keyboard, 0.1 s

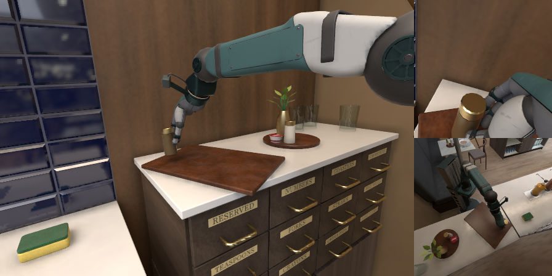R -101 150 619, -33 94 -8, -23 0 97, 18, tips 16 29 124, 21 66 126, 4 57 123. Camera 228, -1 24 97, 100 5 0

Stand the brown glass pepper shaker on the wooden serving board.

> f5 x15
